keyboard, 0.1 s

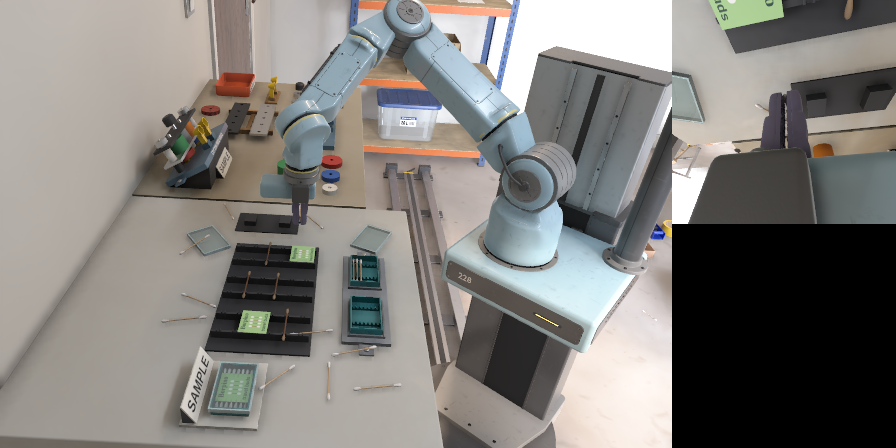R -41 590 930, -1 100 0, -100 -1 -1, 3. Camera 639, 3 54 84, 100 -5 0

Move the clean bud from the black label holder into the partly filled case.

> d14 r1 s18 x3
